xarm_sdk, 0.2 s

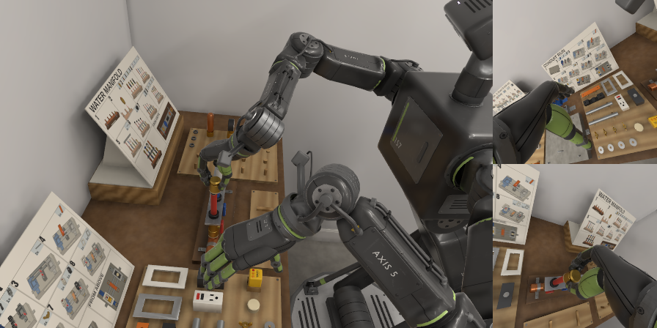R 562 15 1046, 0 0 -100, 78 -63 0, 20, tips 15 29 124, 24 64 125, 7 65 125, -10 43 56, -22 42 51. L 519 299 1113, 0 0 -100, -100 0 0, 96, tips 15 12 123, 21 -106 124, 4 -106 125, -13 -107 122, -28 -104 102. Base. Camera 584 650 1635, -11 -76 -64, -99 8 8
right.set_servo_cartesian([561.7, 15.3, 1046.0, -179.8, -0.1, 50.8])
right.set_gripper_position(179)
right.move_thumb(15.0, 29.1, 124.4)
right.move_index(23.7, 63.5, 125.4)
right.move_middle(6.7, 65.1, 125.4)
right.move_ring(-10.1, 43.2, 55.8)
right.move_little(-21.9, 41.6, 50.6)
left.set_servo_cartesian([519.0, 299.3, 1112.5, 179.9, 0.0, -90.0])
left.set_gripper_position(850)
left.move_thumb(15.0, 12.0, 123.1)
left.move_index(21.1, -105.6, 124.2)
left.move_middle(4.0, -106.2, 125.3)
left.move_ring(-12.6, -106.9, 121.5)
left.move_little(-28.1, -104.4, 102.2)
base.move(0.0, 0.0, 0.0)

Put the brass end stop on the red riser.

right.set_servo_cartesian([562.7, 15.3, 1043.9, -180.4, 0.2, 50.8])
right.set_gripper_position(47)
right.move_thumb(16.3, 45.8, 119.6)
right.move_index(22.8, 55.4, 123.3)
right.move_middle(6.3, 56.4, 122.3)
right.move_ring(-10.2, 43.5, 55.7)
right.move_little(-21.1, 40.8, 51.0)
left.set_servo_cartesian([518.9, 299.6, 1112.5, 179.9, 0.0, -90.0])
